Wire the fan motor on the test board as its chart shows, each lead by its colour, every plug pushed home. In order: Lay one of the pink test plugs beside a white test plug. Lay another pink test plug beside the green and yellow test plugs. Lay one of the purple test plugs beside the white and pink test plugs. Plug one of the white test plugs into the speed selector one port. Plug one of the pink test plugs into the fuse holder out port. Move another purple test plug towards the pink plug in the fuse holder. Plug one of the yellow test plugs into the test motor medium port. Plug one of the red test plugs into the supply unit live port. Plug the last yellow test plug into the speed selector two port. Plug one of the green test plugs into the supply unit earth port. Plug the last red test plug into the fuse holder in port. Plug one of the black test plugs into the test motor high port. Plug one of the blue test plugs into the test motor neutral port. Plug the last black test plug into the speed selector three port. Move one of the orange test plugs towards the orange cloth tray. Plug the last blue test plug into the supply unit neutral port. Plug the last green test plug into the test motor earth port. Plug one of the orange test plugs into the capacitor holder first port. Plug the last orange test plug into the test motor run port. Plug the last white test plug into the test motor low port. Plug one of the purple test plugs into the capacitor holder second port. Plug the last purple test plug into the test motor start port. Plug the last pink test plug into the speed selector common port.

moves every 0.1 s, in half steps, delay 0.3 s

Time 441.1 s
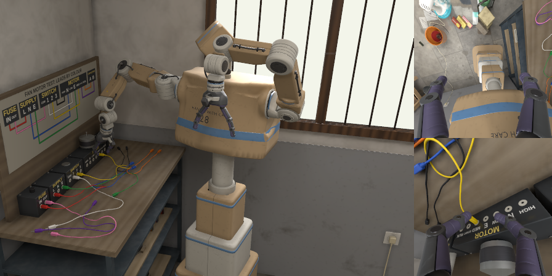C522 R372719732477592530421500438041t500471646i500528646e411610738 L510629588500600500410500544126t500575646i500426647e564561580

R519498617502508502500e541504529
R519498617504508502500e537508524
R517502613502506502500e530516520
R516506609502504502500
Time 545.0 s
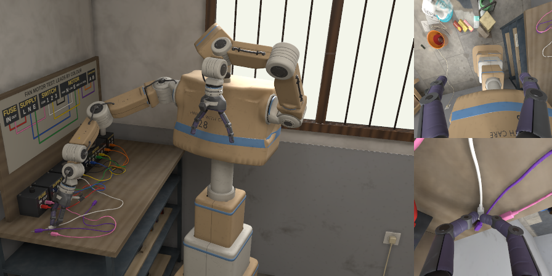C522 R353737590466591475558500419000t500486646i500501639e391641650 L508629575500600500410500544126t500575646i500426647e561561568

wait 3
R500498502500500500500
hold
hold
Ri500504504
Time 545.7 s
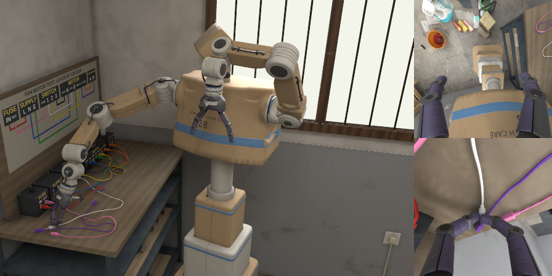C522 R352737590466591476558501419000t500487645i500501640e391641650 L507629575500600500410500544126t500575646i500426647e561561568

hold
R504496500
Rt500504499
Ri500503503
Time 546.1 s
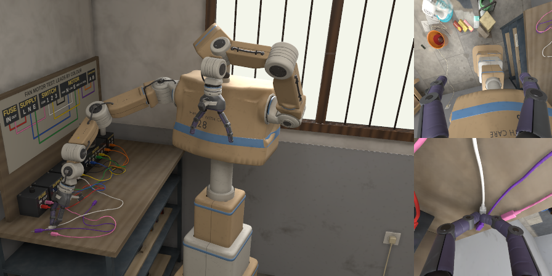C522 R352737590465591475558500419000t500488645i500501640e391640650 L507629575500600500410500544126t500575646i500426647e561561568

Rt500504499
Rt500505498
R504496500i500502502
hold
hold
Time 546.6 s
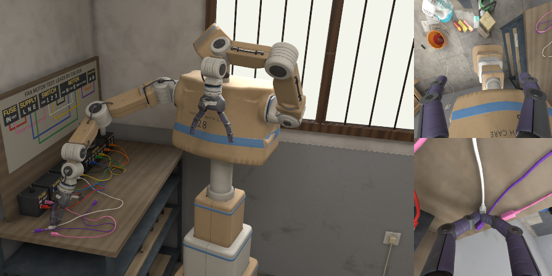C522 R352736590466591476558500419000t500489646i500502642e391640651 L507629575500600500410500544126t500575646i500426647e561561568

hold
R506512505i500502502
R507524509500498498500t500498499i500508503
R509522511502498498500t500489500i500520505
R507516511t500483501i500526506
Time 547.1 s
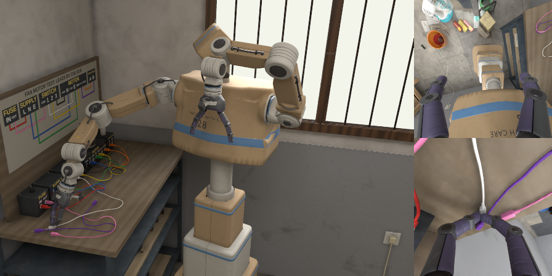C522 R352736590466591475558500419000t500489645i500502642e391640651 L507629575500600500410500544126t500575646i500426647e561561568

R505486509t500484501i500529508
R505454507t500492500i500532509
R504450504t500498500i500523505
R505462507i500504501
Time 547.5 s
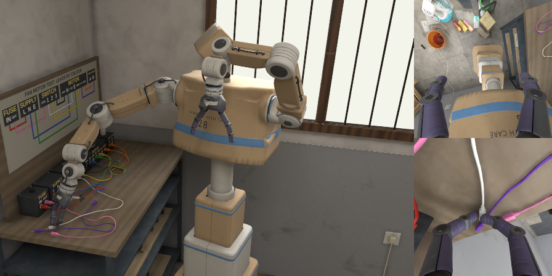C522 R353737591466591475559500419015t500476646i500507639e390640652 L507629575500600500410500544126t500575646i500426647e561561568

R506478505i500496499
Ri500494499
hold
R502496500
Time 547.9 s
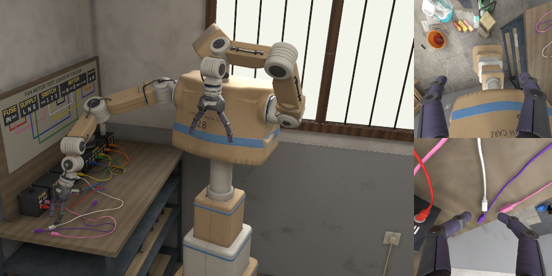C522 R353729592466591476559500419045t500471646i500533647e388636655 L507629575500600500410500544126t500575646i500426647e562561568

hold
hold
R502494500
R502494500
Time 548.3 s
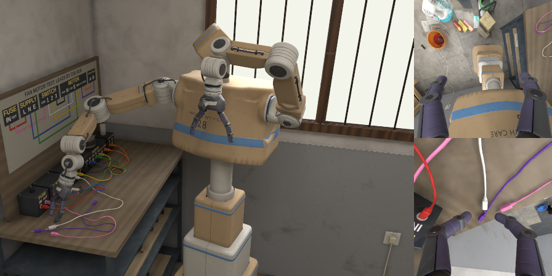C522 R353729592466591476559500419041t500471646i500529646e388636655 L507629575500600500410500544126t500575646i500426647e562561568

hold
hold
R498508504500496500500t500505500i500490500
R493518505500492500500
R495516506500494502500t500505500i500495500
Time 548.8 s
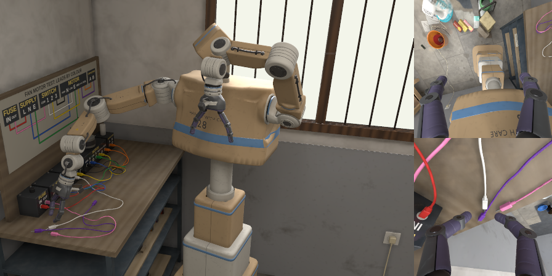C522 R353729592466591476559500419041t500471646i500529646e388636655 L507629575500600500410500544126t500575646i500426647e562561568

R500510504t500505500i500496500
R502510502t500502500i500499500
R504514502500498500500t500507498i500488497
R506512499t500501500i500499500
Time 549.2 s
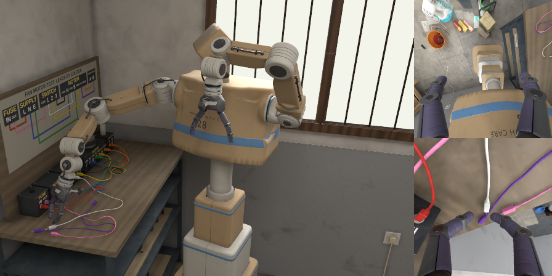C522 R351732592467591474562500421027t500477646i500521646e389638655 L507629575500600500410500544126t500575646i500426647e562561568

R509508493t500508498i500489496
R511508491t500499501i500504501
R508514497i500506502
R506512501i500511504
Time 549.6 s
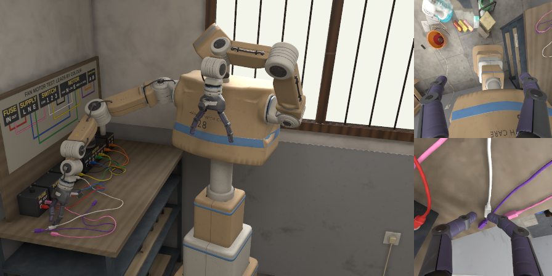C522 R352735592467591474563500422016t500482645i500514645e390640653 L507629575500600500410500544126t500575646i500426647e562561568

Ri500513506
Ri500506503
Ri500503501
Rt500505500i500496501
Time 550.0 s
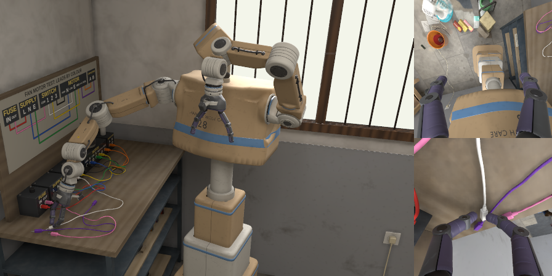C522 R353738591467591474563500422020t500481646i500518646e391641652 L507629575500600500410500544126t500575646i500426647e561561568

R502500500500502502500i500495500
Rt500505500i500495500
Rt500505500i500495500
Rt500505500i500495500
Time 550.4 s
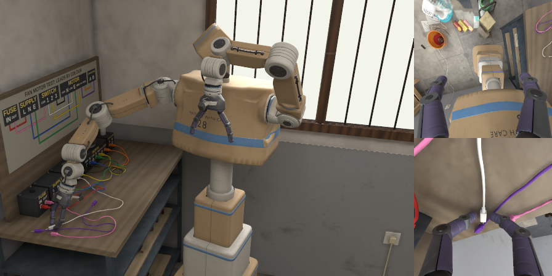C522 R353738590467591474563500422017t500484646i500517647e391641652 L507629575500600500410500544126t500575646i500426647e561561568

Rt500505500i500495500
Rt500507497i500489496
R500502504t500520490i500469484
Rt500530480i500455468
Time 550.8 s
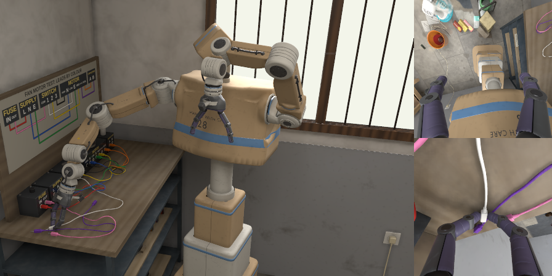C522 R353738590467591474562500422010t500489646i500515647e391641652 L507629575500600500410500544126t500575646i500426647e561561568

Rt500532478i500452464
hold
R501498508
R512496515
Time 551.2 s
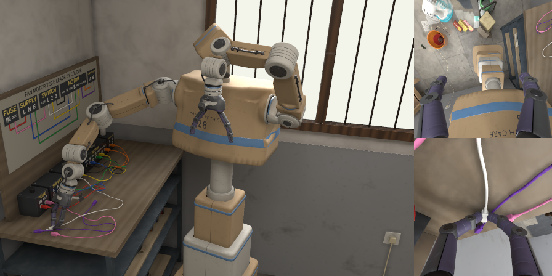C522 R353738590467591473562500422005t500492645i500514646e391641652 L507629575500600500410500544126t500575646i500426647e561561568

R524488521
R524466517
R517440514
R513420528500504500500
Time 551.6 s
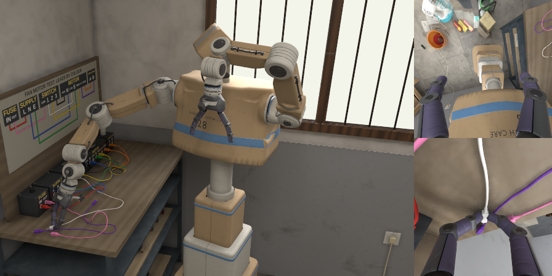C522 R354738592467591474562500422005t500493645i500514646e389641655 L507629575500600500410500544126t500575646i500426647e561561568

R511416546500508500500e482452550
R514442576500514500500e487458563
R516472604500520500500e495476578
R517490615500522498500e503486583
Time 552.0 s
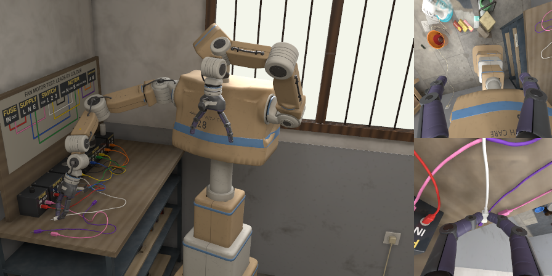C522 R357725597466590474560500420005t500493645i500514646e386632665 L507629575500600500410500544126t500575646i500426647e562561568

R517496615500522498500e507482581
R517498615500524500500
R519498615500524500500
R517496613500522500500
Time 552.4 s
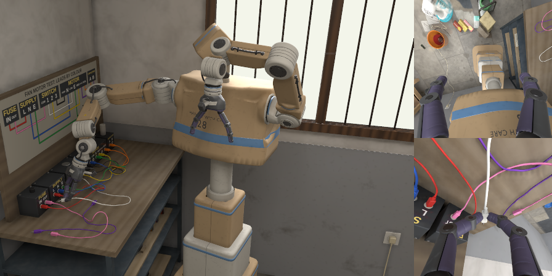C522 R360720620463590480548500412005t500493645i500514646e386626684 L507629576500600500410500544126t500575646i500426647e562561568

R517496613500522500500
R517498615500522500500
R517498617500522500500e535466568
R517496615500522498500e535466560
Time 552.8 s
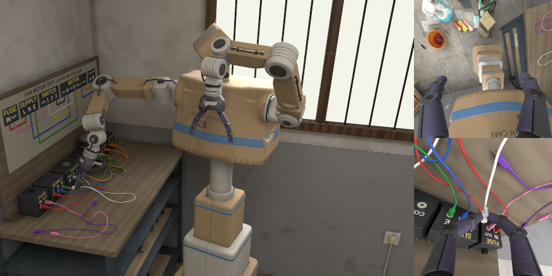C522 R364720645459590486532500405005t500493645i500514646e390620701 L507629575500600500410500544126t500575646i500426647e562561568

R519496615500524498500e540468557
R519496615502522500500
R517498613500522500500
R517498615500522500500
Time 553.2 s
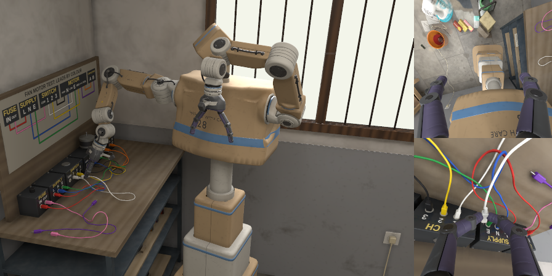C522 R367720671458591494515500401005t500493645i500514646e399612715 L507629575500600500410500544126t500575646i500426647e562561568

R517496619500524500500e544472537
R517496619500522500500
R517500617500520500500
R510510608500514502500
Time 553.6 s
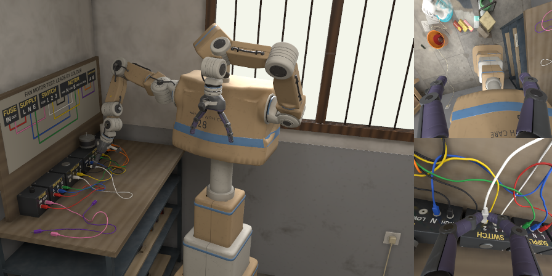C522 R370720696458591501498500400005t500493645i500514646e408605724 L507629575500600500410500544126t500575646i500426647e561561568

R501526601500510502500
R489540565e495540506
R481546530
R487528509
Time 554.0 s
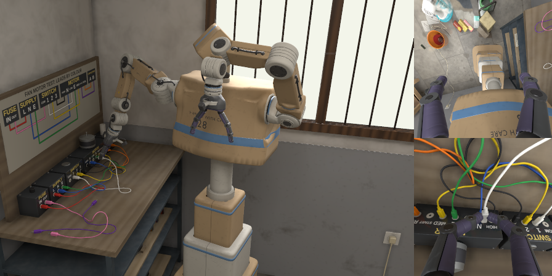C522 R372722721458590507484500401005t500493645i500514646e414604729 L507629575500600500410500544126t500575646i500426647e561561568

hold
R504496498
hold
hold
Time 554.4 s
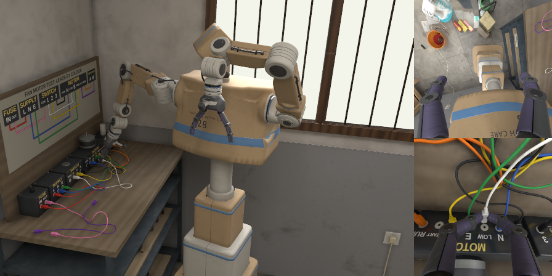C522 R369730728458590507483500401005t500493645i500514646e412611728 L507629575500600500410500544126t500575646i500426647e562561568

R498498500500498500500
R494496497
R492496499502498500500
R490496501
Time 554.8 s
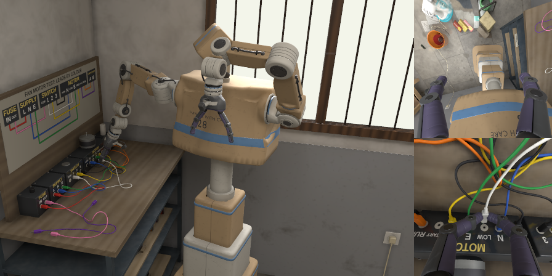C522 R369730727458590507483500401005t500493645i500514646e411611728 L507629575500600500410500544126t500575646i500426647e561561568

R482496502
R477498505
R477498505
R475498505
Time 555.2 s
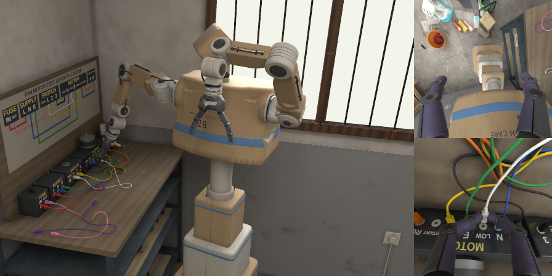C522 R366730727458590507484501401005t500493645i500514646e410611727 L507629575500600500410500544126t500575646i500426647e561561568

R475498505
R471500505
hold
hold
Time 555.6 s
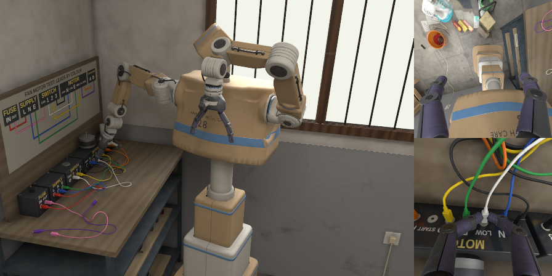C522 R362730728458591507485501401005t500493644i500514646e409612726 L508629575500600500410500544126t500575646i500426647e561561568

hold
R494500501
R506498499498500504500
R508498499
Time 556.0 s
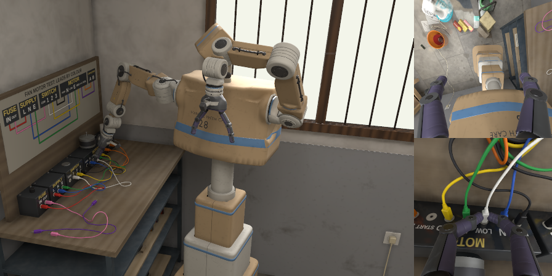C522 R362730728459591507485501401005t500493644i500514646e408612725 L508629575500600500410500544126t500575646i500426647e561561568

hold
hold
hold
hold
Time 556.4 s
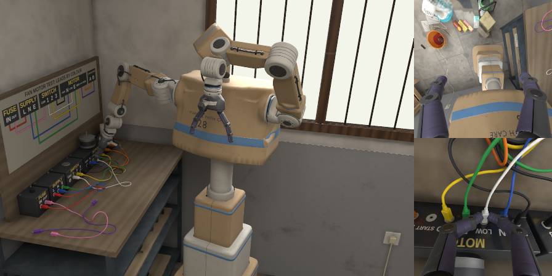C522 R362730728458590506485499401005t500493644i500514646e409612726 L507629576500600500410500544126t500575646i500426647e561561568

hold
Rt500516491i500472486
Rt500500501i500499500
Rt500498500i500502500
R508492501t500497500i500504500
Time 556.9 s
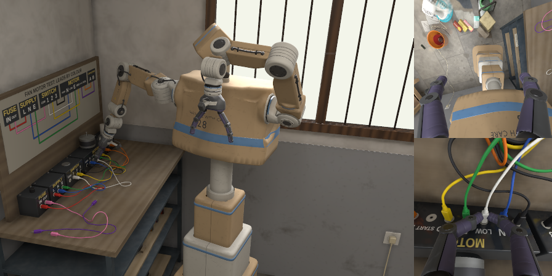C522 R362730728457590506485500401005t500493644i500514646e409612726 L507629575500600500410500544126t500575646i500426647e562561568

R518472498t500488500i500510500
R527450489500498500500t500481500i500516499
R533444459500484500500t500485501i500510500
R534452429500466498500i500504500
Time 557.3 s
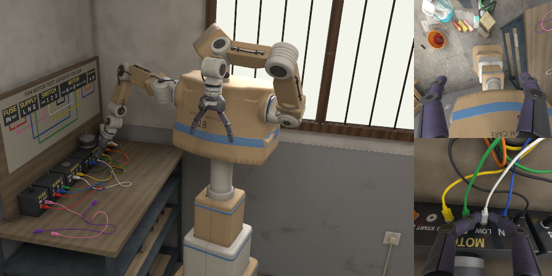C522 R364728728458590506485499401012t500489645i500518647e411609727 L507629575500600500410500544126t500575646i500426647e562561568

R526472426500438498500
R515490437500416498500e500492498
R508498447500408498500
R504500448500406498500
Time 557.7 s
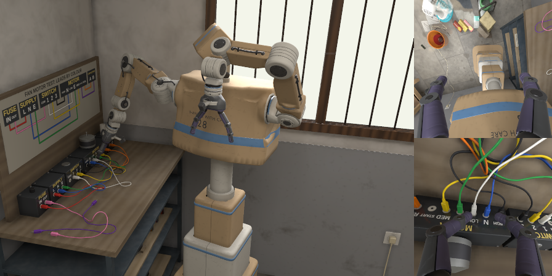C522 R370718717458591498504500400040t500472646i500529647e414600728 L507629575500600500410500544126t500575646i500426647e561561568

R506498448500404498500
R506498444500402498500
R506498444502404498500
R506500444502404498500
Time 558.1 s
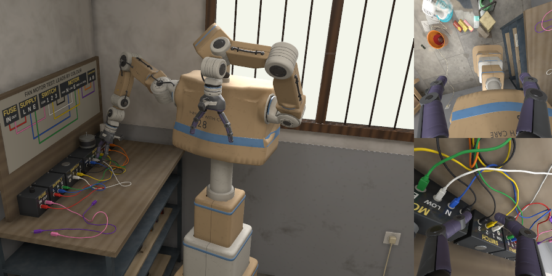C522 R372718704470592473567500426040t500472646i500528647e410600724 L507629576500600500410500544126t500575646i500426647e561561568

R504500444502404500500
R505498442502404500500
R507498440504404500500
R507498440504406502500
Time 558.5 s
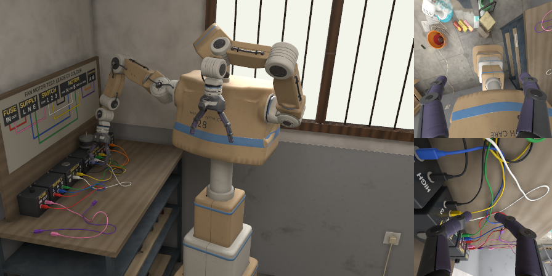C522 R373719691497592462599499490040t500472646i500528647e401602715 L507629575500600500410500544126t500575646i500426647e562561568

R507498438502404502500
R505498436502404502500
R505500436502404504500
R507498440502408504500
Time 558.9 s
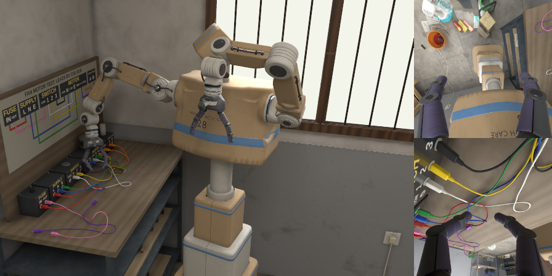C522 R375719678522593471581500559040t500472646i500528647e393607705 L507629575500600500410500544126t500575646i500426647e562561568

R511496453502424502500e484598460
R514494465500442500500
R510494467500448502500
R510498469502450502500
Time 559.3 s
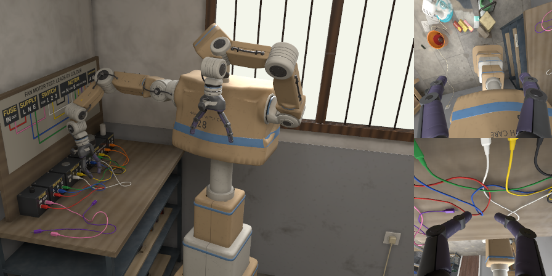C522 R375720666533594491525500597040t500472646i500528647e389624697 L507629575500600500410500544126t500575646i500426647e562561568

R510498465500446502500
R508496463500442502500
R506496462500440504500
R509496453498428504500
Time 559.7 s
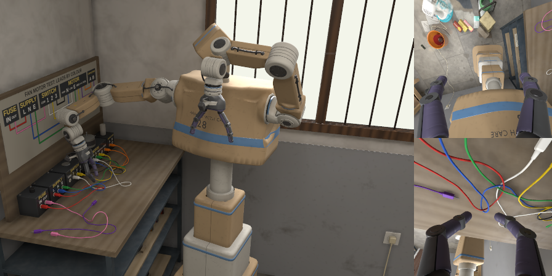C522 R377720659533594505485501599040t500472646i500528647e387630687 L507629575500600500410500544126t500575646i500426647e562561568

R514498445498416504500e491486420
R515500437498410504500e496480413
R515504435498406504500e500476407
R514518449498428502500e505484420
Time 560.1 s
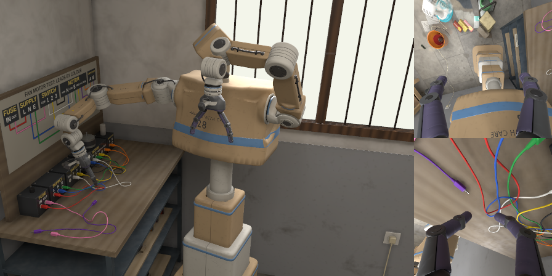C522 R378720649525595519438501578040t500472646i500528647e385628673 L507629575500600500410500544126t500575646i500426647e562561568

R510530465500456500500e511496435
R506524483500478500500
hold
hold
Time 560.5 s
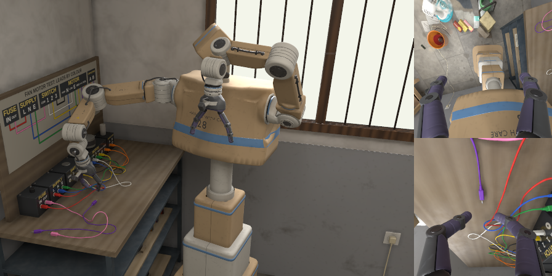C522 R380723637509595528405500530040t500472646i500528647e386624656 L507629575500600500410500544126t500575646i500426647e561561568

hold
R504514502498502502500t500503500i500496500
R504530504t500505500i500495500
R504538504498502502500t500505500i500495500
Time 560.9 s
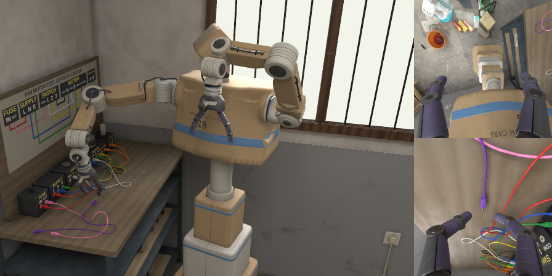C522 R380726635508595529403501524040t500472646i500528647e386625655 L507629575500600500410500544126t500575646i500426647e561561568

R502538504t500505500i500495500
R502532504500502500500t500505500i500495500
R504524502t500505500i500495500
R504514500t500505500i500495500
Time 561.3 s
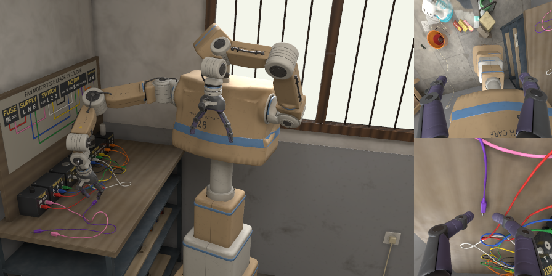C522 R381733636507596528403500525030t500477646i500523647e387629654 L507629575500600500410500544126t500575646i500426647e562561568

Rt500505500i500495500
R502500500t500505500i500495500
Rt500505500i500495500
Rt500505500i500495500
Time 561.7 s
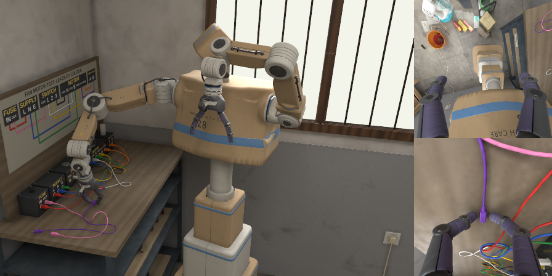C522 R380738636508596528403500526019t500483646i500518647e388632652 L507629575500600500410500544126t500575646i500426647e562561568

Rt500505500i500495500
Rt500501500i500499500
Rt500513494i500481491
Rt500525485i500464477
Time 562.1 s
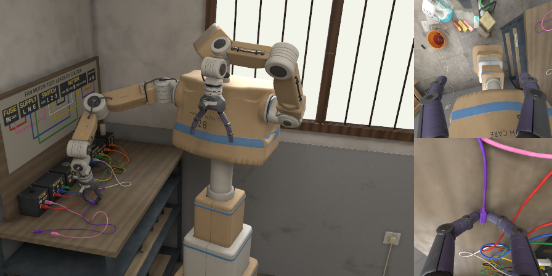C522 R381738636508596528403500526010t500488647i500514647e388632652 L507629575500600500410500544126t500575646i500426647e561561568

Rt500533478i500455465
R504494502i500456466
R504470502500500502500
R504444500500508502500t500529482i500458470
R502426502500538502500t500523487i500464478
